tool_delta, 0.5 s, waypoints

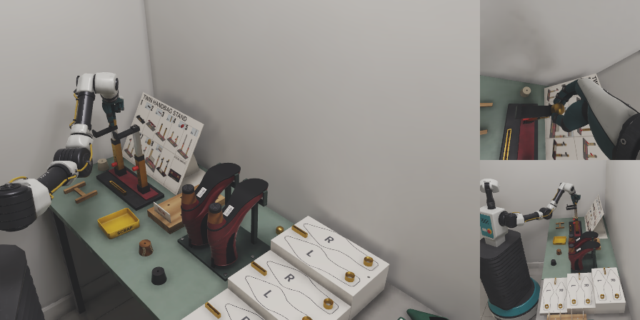R -493 812 1612, 3 100 0, -23 0 97, 18, tips 16 29 124, 25 61 125, 7 64 125, -10 43 56, -22 42 51. Base. Camera 1076, 0 52 85, 100 0 0

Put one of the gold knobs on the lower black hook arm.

R500500499500500500517t500492500i500510500m499508500r500498506l501497503 B500500500
